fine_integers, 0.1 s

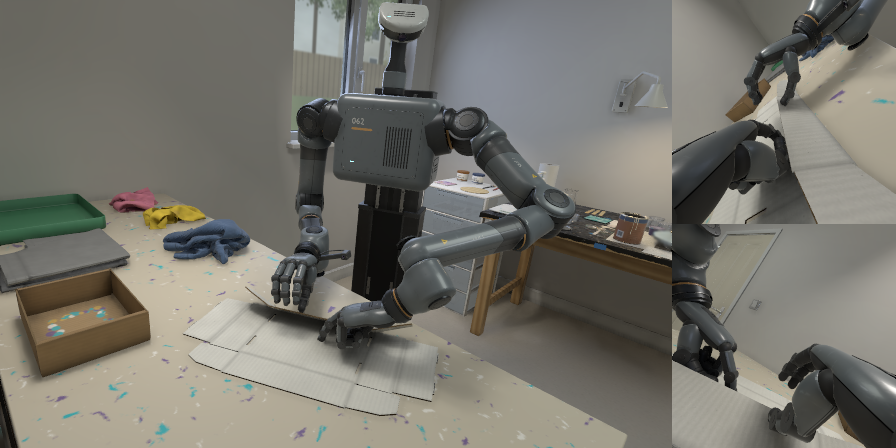R 504 -37 60, 67 23 -71, 73 -2 68, 41, tips 18 23 122, 27 81 124, 6 81 125, -16 81 121. L 527 95 1, 4 -16 -99, -18 97 -17, 0, tips 35 -77 94, 29 -108 121, 6 -40 65, -13 -38 60. Base. Camera 1172 296 482, -89 -34 -31, -38 92 7
50358,-3724,5995,17825,19139,9573,4089,1800,2337,12198,2666,8089,12443,560,8064,12465,-1561,8075,12115,52739,9461,144,-2820,30883,-2584,0,3520,-7727,9445,2937,-10843,12087,560,-4017,6470,-1305,-3797,5954,0,0,0

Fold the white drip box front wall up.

49179,-3597,7194,17740,19052,9578,5122,1400,1237,12398,2658,8106,12444,560,8016,12465,-1548,8034,12119,52160,9891,-2037,-2396,31193,-1435,0,3524,-7713,9450,2737,-8642,12487,560,-4019,6460,-1282,-3801,5945,19,0,11
